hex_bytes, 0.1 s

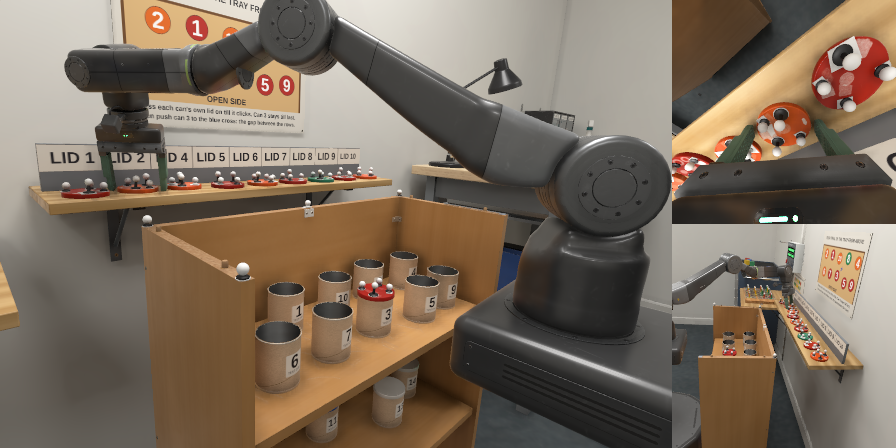R -399 116 795, -6 97 25, -97 0 -24, 86. Base. Camera 390, 1 22 98, 100 -4 0

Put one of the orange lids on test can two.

800800800800800800620800800800
